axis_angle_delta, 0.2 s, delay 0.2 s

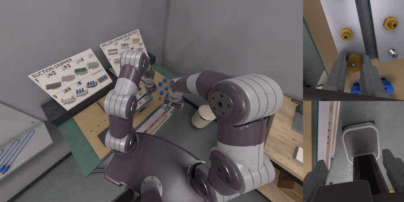R 348 36 1062, 0 0 -100, 0 -100 0, 94. L 472 239 961, 0 0 -100, 72 70 0, 25. Base. Camera 8 28 1631, 51 21 -83, 38 -92 0

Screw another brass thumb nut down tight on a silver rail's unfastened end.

left position: 0.0 0.0 0.0; rotation: -0.01 0.00 -1.00 52.5; gripper: 0.0
base: 0.0 0.0 0.0
